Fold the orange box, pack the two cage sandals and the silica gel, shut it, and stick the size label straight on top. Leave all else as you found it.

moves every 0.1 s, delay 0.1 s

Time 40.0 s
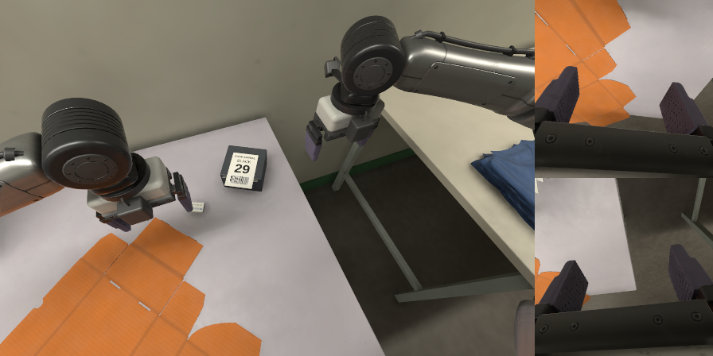C559 R532590324500600500594500534094e610555306 L450593291500600500594500534094e382558247 E480559

hold
R500498500 L500498500
R500494500e500494500 L500494500e500494500
R500489500e500488500 L500489500e500488500
R500484500e500483500 L500483500e500483500
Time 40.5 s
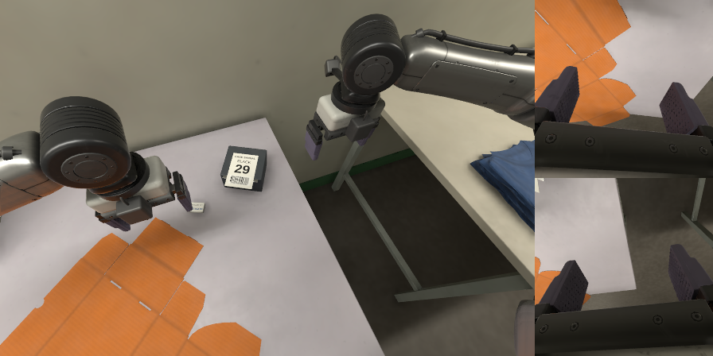C559 R532589324500600500594500534094e610555306 L450593291500600500594500534094e382558247 E480559

R500479500e500480500 L500479500e500480500
R500474500e500477500 L500474500e500476500
R500473501e499476500 L500474500e501475500
R500478501e500479500 L500478500e500479500
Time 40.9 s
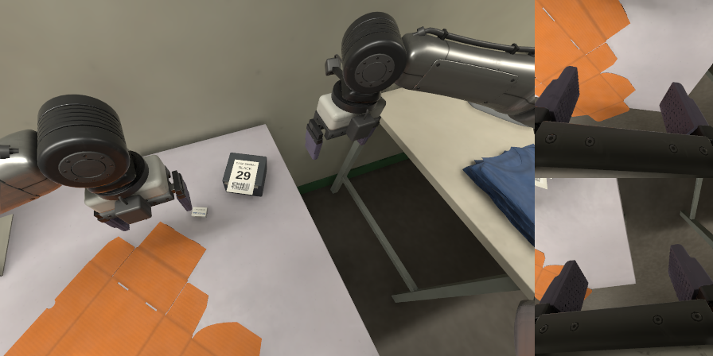C558 R532588325500600500594500534094e610554306 L450592291500600500594500534094e382557247 E480559

R500479500e500480500 L500479500e500480500
R500480499e500480500 L500480500e500480500
R500481500e500480500 L500481500e500481500
R500481500e500480500 L500481500e500481500
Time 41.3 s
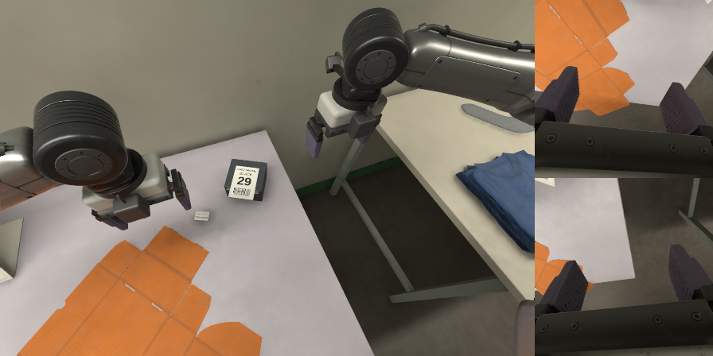C559 R532588324500600500594500534094e610554306 L450592291500600500594500534094e382557247 E480559

R500480500e500480500 L500481500e500480500
R500479500e500480500 L500480500e500480500
R500481500e500480500 L500480500e500480500
R500481500e500480500 L500480500e500480500
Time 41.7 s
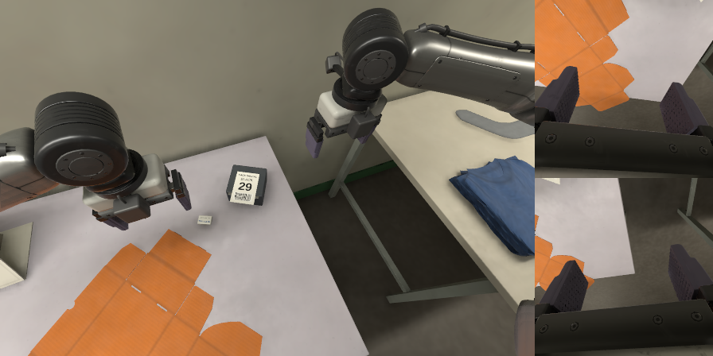C559 R532588324500600500594500534094e610554306 L450592291500600500594500534094e382557247 E480559

R500480500e500480500 L500480500e500480500
R500480500e500480500 L500480500e500480500
R500480500e500480500 L500480500e500480500
R500480500e500480500 L500481500e500480500
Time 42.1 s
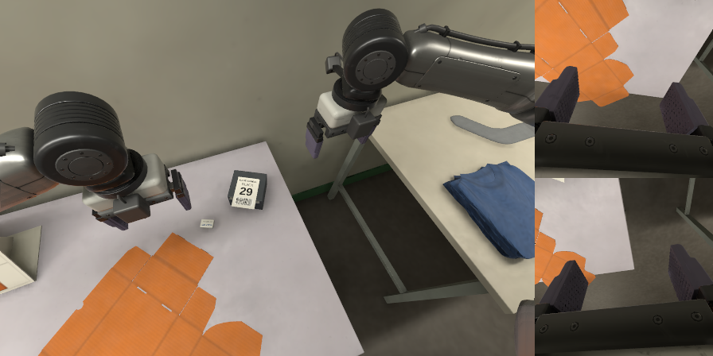C559 R532588324500600500594500534094e610554306 L450592291500600500594500534094e382557247 E480559

R500480500e500481500 L500481500e500481500
R500482500e500482500 L500482500e500482500
R500484500e500483500 L500483500e500483500
R500487500e500484500 L500487500e500484500
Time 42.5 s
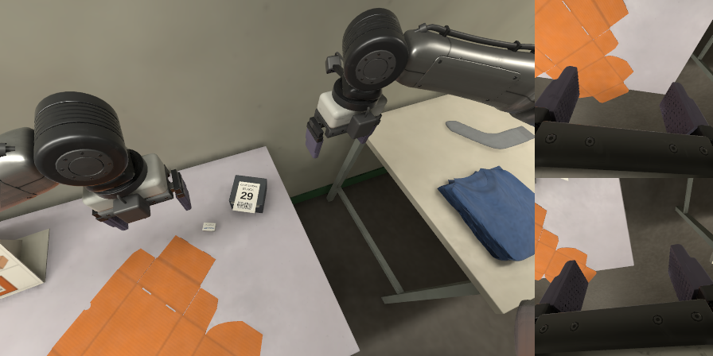C559 R532588325500600500594500534094e610555306 L450592291500600500594500534094e382558247 E480559

R500492500e501488500 L500492500e500489500
hold
hold
hold
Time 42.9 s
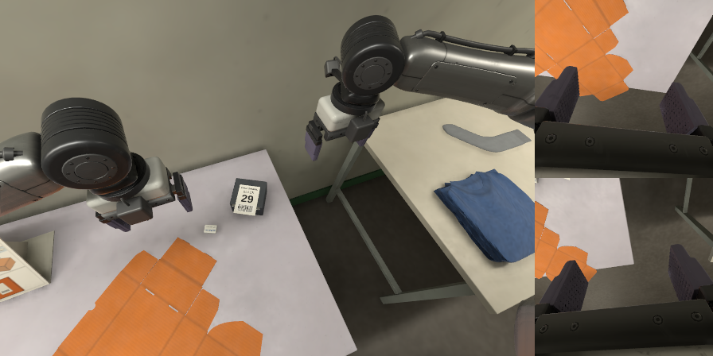C558 R532590324500600500594500534094e610554306 L450593291500600500594500534094e382558247 E480559

hold
hold
B500502500
B500509500
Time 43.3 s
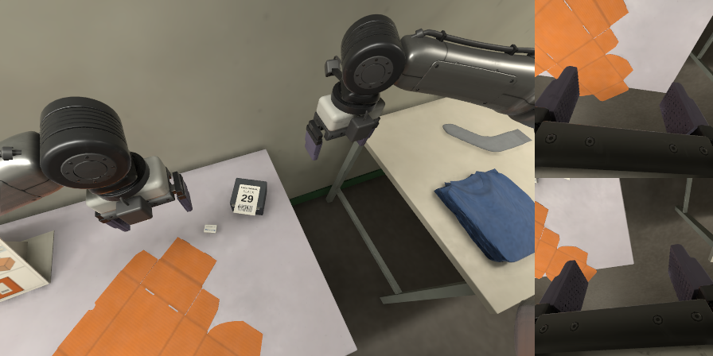C558 R532589325500600500594500534094e610554306 L450593291500600500594500534094e381558247 E480559

B500519500
B500531500
B500543500
B500552500
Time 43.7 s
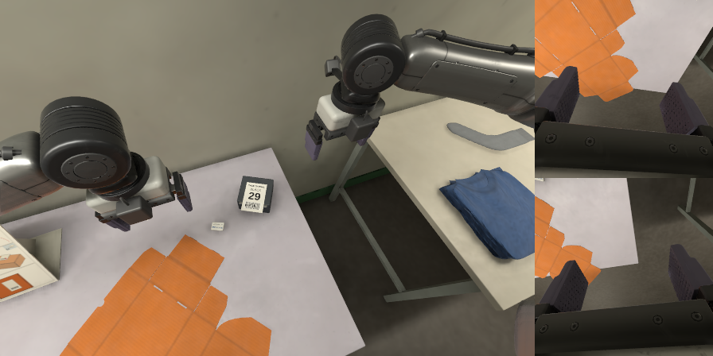C558 R532589325500600500594500534094e612554307 L450593291500600500594500534094e384558248 E480559

B500558500
B500563500
B500566500
B500566500
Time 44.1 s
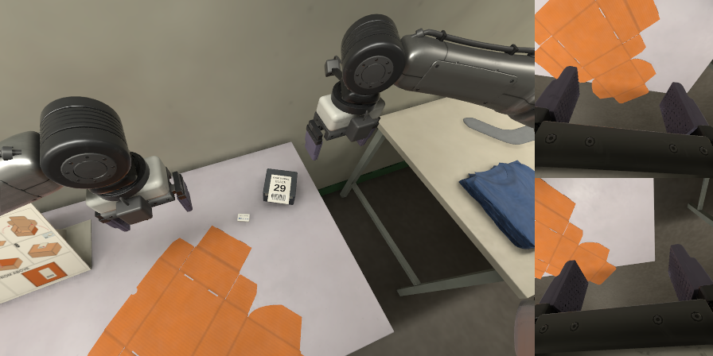C558 R532589325500600500594500534094e610554306 L450593291500600500594500534094e382558247 E480559

B500564501
B500560501
B500555500
B500546500
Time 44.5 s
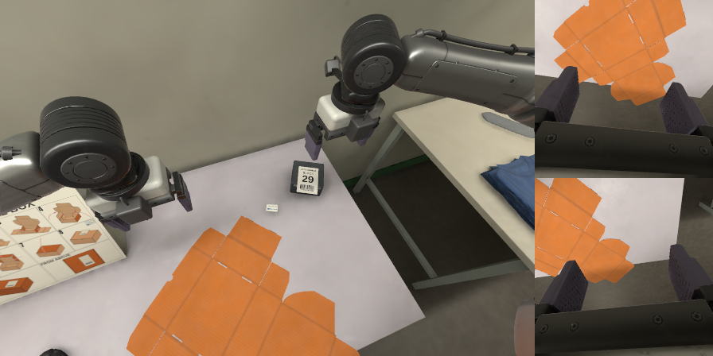C559 R531589324500600500594500534094e611554306 L450593291500600500594500534094e382558247 E480559

B500537500
B500526500
B500514500
hold
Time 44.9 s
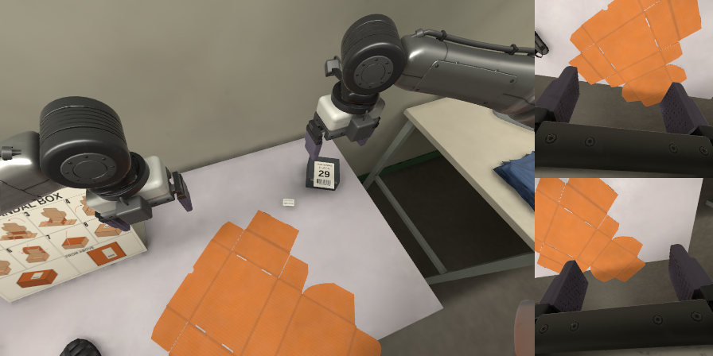C559 R531589324500600500594500534094e611554306 L450593291500600500594500534094e382558247 E480559

hold
hold
hold
hold
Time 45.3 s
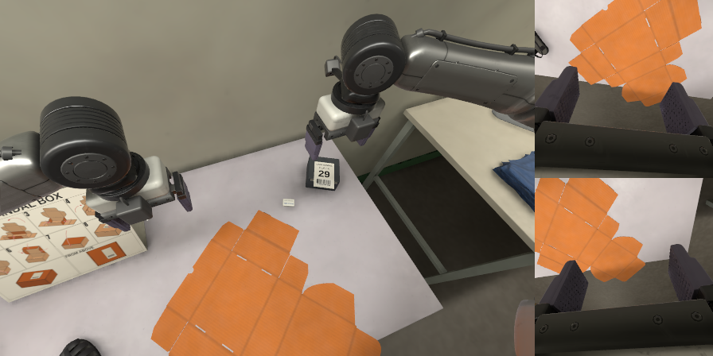C559 R532589325500600500594500534094e610554306 L450593291500600500594500534094e382558247 E480559

hold
E501501
E516508
E542521
E567533
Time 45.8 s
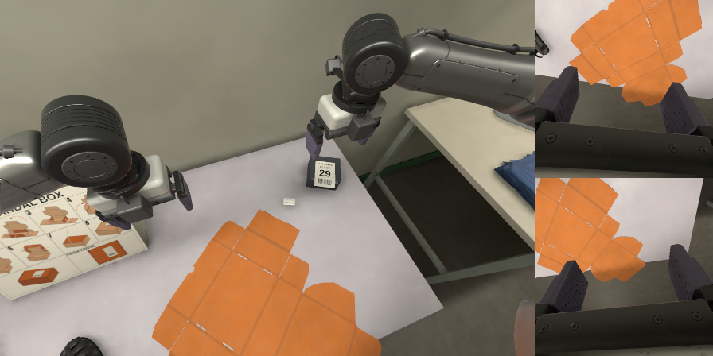C559 R534589324500600500595500531094e613554303 L452593293500600500595500531094e382557251 E482560

E576538
E561530
hold
hold
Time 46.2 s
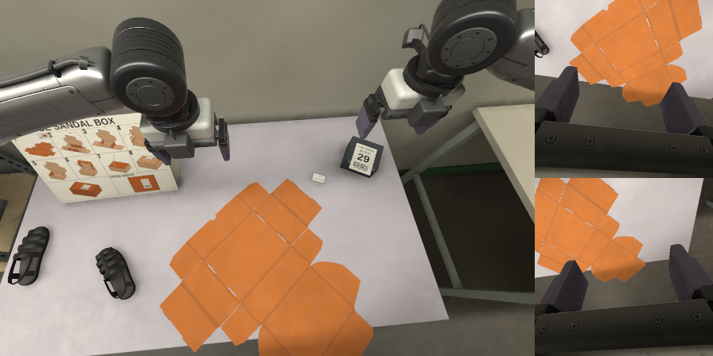C568 R558587312500600500600500503094e627552270 L470591306500600500600500503094e391555285 E498568

hold
hold
hold
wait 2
B500495506
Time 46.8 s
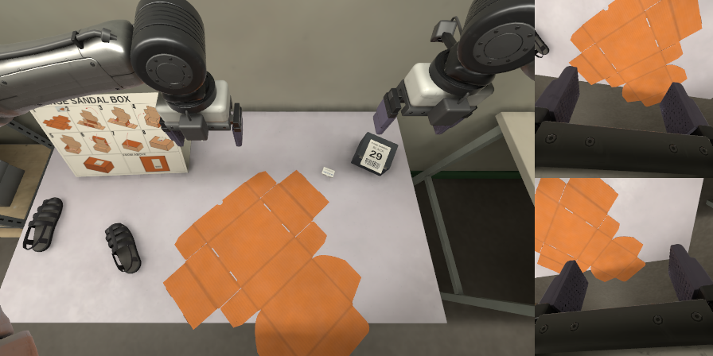C568 R560587311500600500600500500094e628552266 L472591307500600500600500500094e393555289 E500569

B500486520
B500473538
B499463553
B497457561
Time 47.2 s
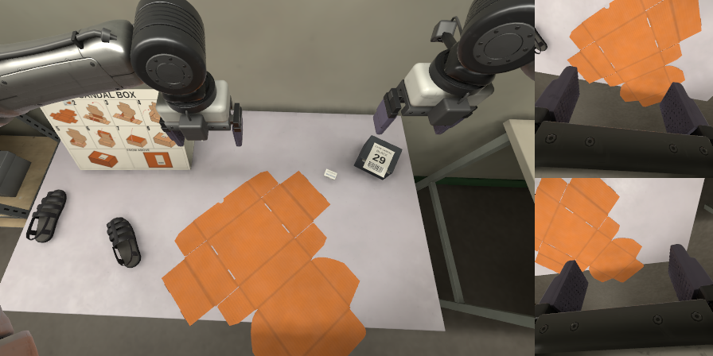C568 R560587311500600500600500500094e628552266 L472591307500600500600500500094e393555289 E500569

B496458560
B495464552
B495475537
B497488518
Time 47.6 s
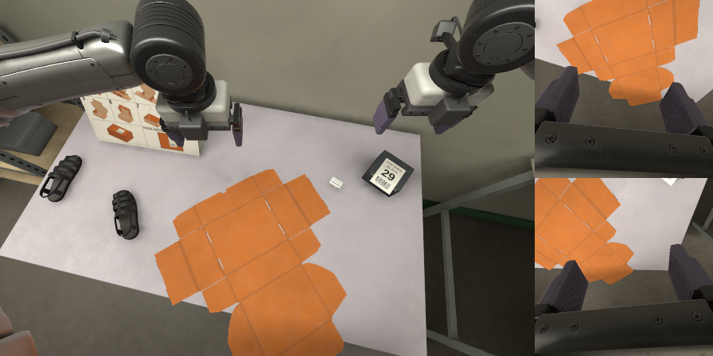C568 R560587311500600500600500500094e628552266 L472591307500600500600500500094e393555289 E500569

hold
hold
hold
hold
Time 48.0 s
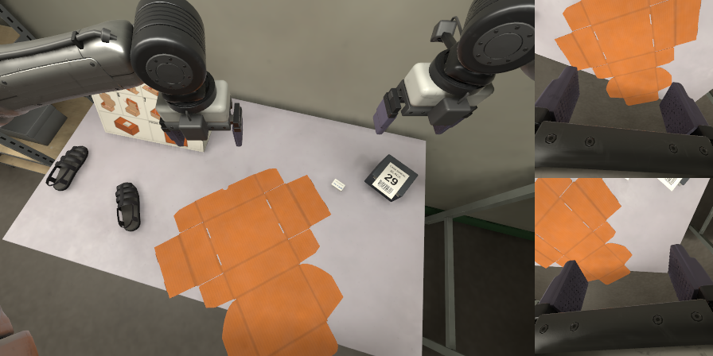C568 R560587311500600500600500500094e628552266 L472591307500600500600500500094e393555289 E500569

hold
hold
R499513501500498500460 L499511495500498500500
R497528501500496500460 L498525490500496500500
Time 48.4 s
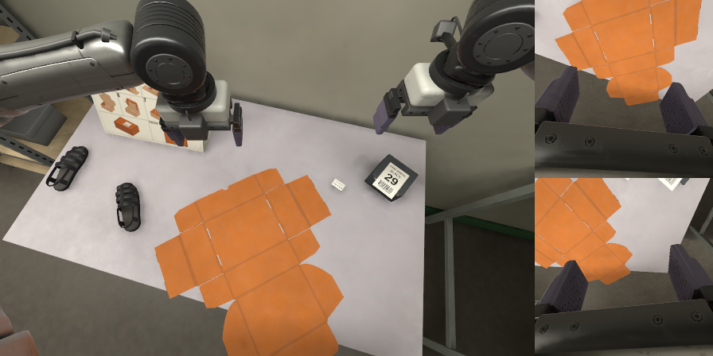C568 R560587311500600500600500500094e628553267 L472591307500600500600500500094e392556289 E500569

R495545501500494500460 L497540484500494500500
R494555502500492500460 L496550480500492500500
R494561503500491500460e496524507 L496555478500492500500
R494562503500492500460e496524507 L496556478500492500500
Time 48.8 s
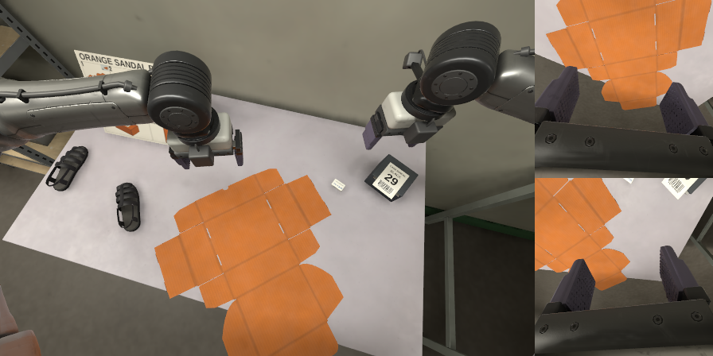C568 R558604312500600500600500508071e628560268 L471606301500600500600500509094e390564288 E500569

R494561503500492500460e494526507 L496555478500491500500e497517497
R494561502500491500460e492527507 L495555478500491500500e495531494
R493560503501491500460e490528508 L495554478500492500500
R494561503501491500465e489527508 L496555477499492499500
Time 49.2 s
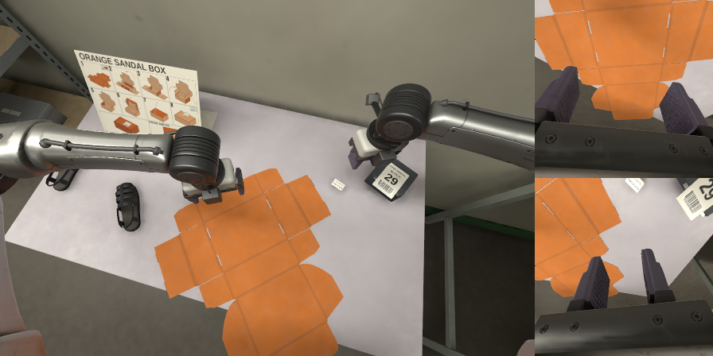C568 R555634313500600500597500523030e624574272 L469633290500600500597500523094e387581285 E500569

R494562503500492501500 L496555478500491500500
R494561503500492501500 L496555478500491500500
R494561503501491500500 L497555478500492500500
R494559503501492500500e482528508 L496553479500492500500
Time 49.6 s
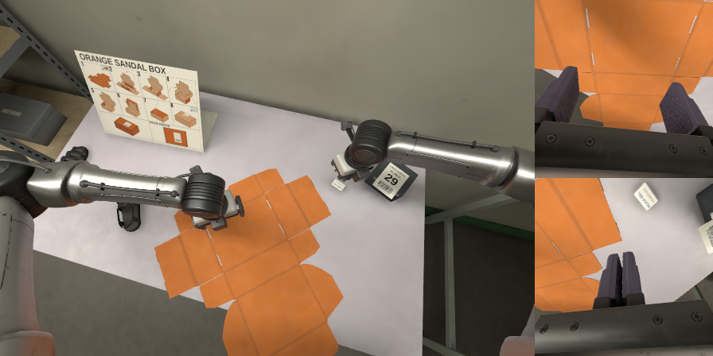C568 R553661314500600499594500535000e617587276 L467657281500600500594500535094e387597280 E500569

R495548502500493500500 L496543482500493500500
R497534502500495500500 L497530487501495500500e500517491
R499518501 L499516494
R500506501
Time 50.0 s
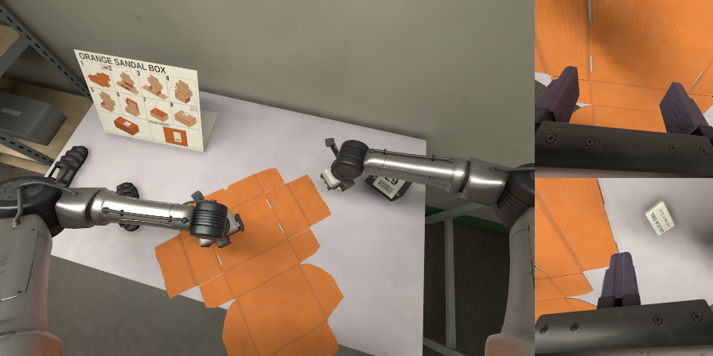C568 R551679315500600499590500543000e612594278 L466674274500600500590500543094e387605276 E500569

R500500501501500500500
hold
hold
R500504500 L501511501
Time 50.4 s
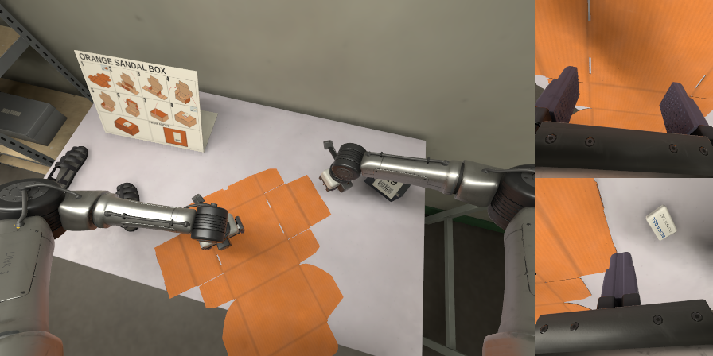C568 R551680315500600500590500543000e612595277 L466674274500600500590500543094e387605276 E500569

R499510501 L502525501
R499516500 L503541501499499500500
R499520500500499500500 L503548502e513522495
R499523501 L503543502e512519496
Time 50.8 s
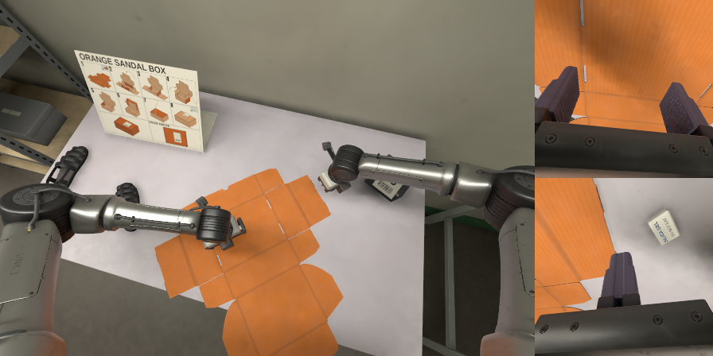C568 R551685315500600500590500543000e610598278 L467687275500600499590501544094e391613274 E500569

R498523501 L503532501e510515496
R498522500 L501521500e506510497
R498521501 L500514500e503506498
R499518501 L500510501e502504498
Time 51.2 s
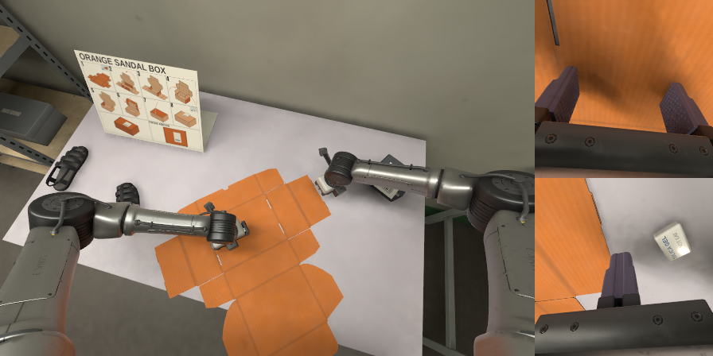C568 R550694315500600500590500544000e606603278 L468700275500600499590501544094e394618273 E500569

R499512501 L500508501e502503498
R500507500 L500508500e502503499
L500508500500499500500
hold
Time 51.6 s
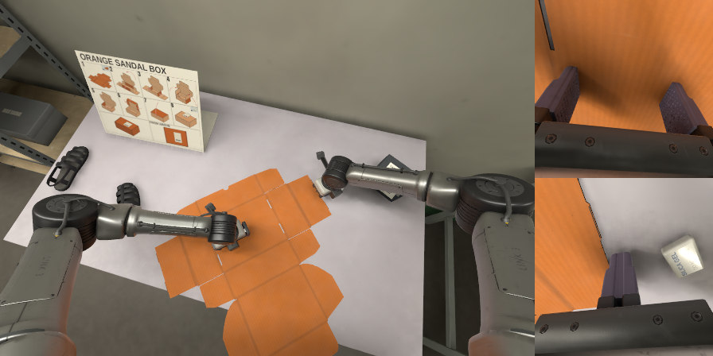C568 R549700316500600500590500544000e604606278 L468701275500600500590500544093e395618272 E500569

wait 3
R502499500
hold
hold
R501499500
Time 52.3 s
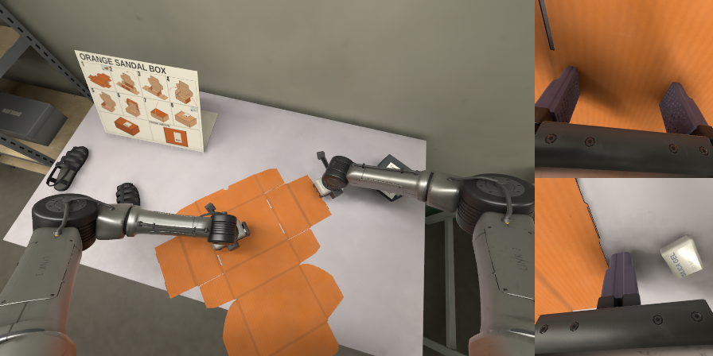C568 R550699316500600500590500544000e605605278 L468701275500600500590500544093e395618272 E500569

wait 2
R500504499
R500507499
R498506498
R497502498
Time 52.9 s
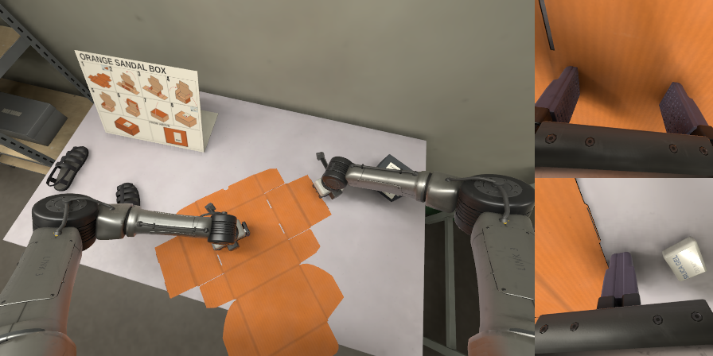C568 R549701316500600500590500544000e604607278 L468701275500600500590500544093e395618272 E500569

R494500496
R492500495
R494500496
R495499497
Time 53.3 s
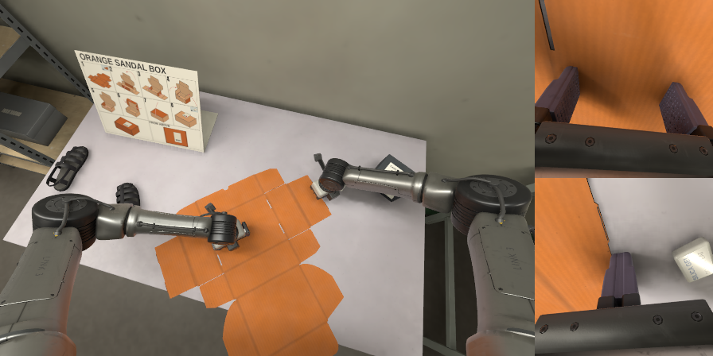C568 R547701315500600501590499544000e603607278 L468701275500600500590500544093e394618272 E500569

R495495496
R494490496499499502500
R493486496497499505500
R492484495495500510500
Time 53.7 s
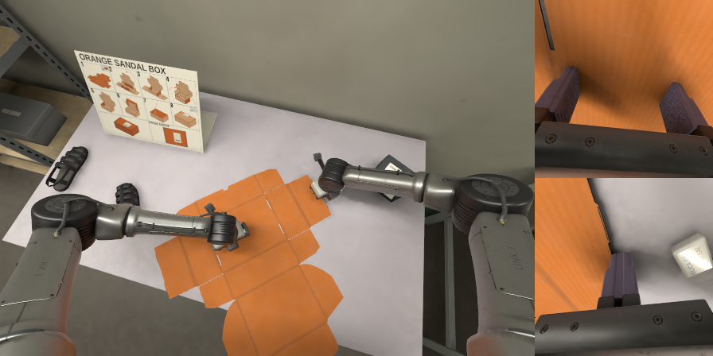C568 R547698314500600500590500544000e604605278 L468701275500600500590500544093e394618272 E500569

R490482494493500514500
R488482493491499517500
R484484491491500518500e510497494
R479486489491500518500
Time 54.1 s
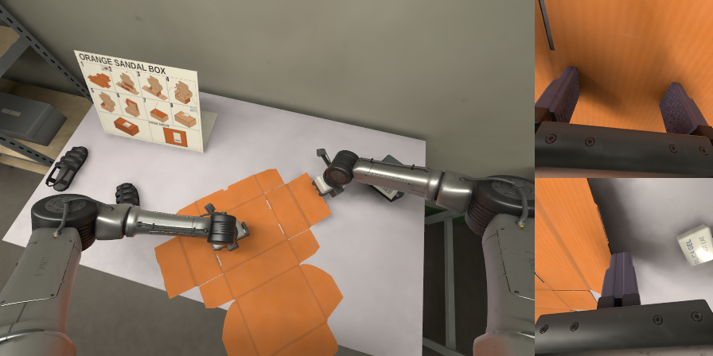C568 R545691313484598492588518544000e609604276 L468701275500600500590500544093e394618272 E500569

R474490486491500517500
R471496485492500516500
R479505488493500514500
R486515492494500512500
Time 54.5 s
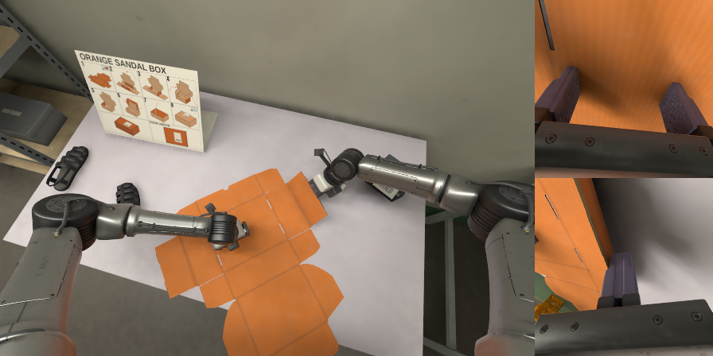C568 R534687308458589479579546539000e610607273 L468700275500600500590500544093e395618272 E500569

R486519492495500510500
R484517490497500507500
R488499493499500504500 L499508500
R489486494
